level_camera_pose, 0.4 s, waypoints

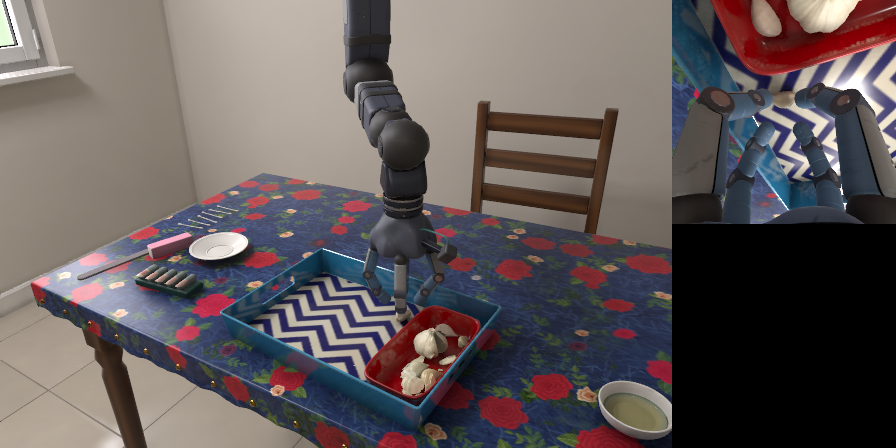R 85 464 706, 0 100 0, -98 0 17, 35, tips 0 -26 147, 26 0 147, 0 25 147, -26 0 147. Base. Camera 1263, -2 42 91, 100 5 0
R521616427500600500402500517035t500500500i500500500m500500500r500500500 B500500500

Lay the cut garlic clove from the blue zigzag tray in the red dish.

R521623427500600500401500517036
